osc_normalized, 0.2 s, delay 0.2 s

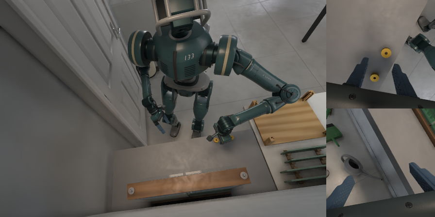R 292 -73 46, 42 60 -68, 83 5 56, 110. L 313 272 103, 0 0 -100, -84 -54 0, 48. Base. Camera 661 189 1076, -42 -27 -87, -28 95 -16

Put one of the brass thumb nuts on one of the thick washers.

[0.000, 0.000, 0.000, 0.000, 0.000, 0.000, -1.00, 0.000, 0.000, 0.000, 0.000, 0.000, 0.000, 0.12, -0.003, 0.001, 0.003]
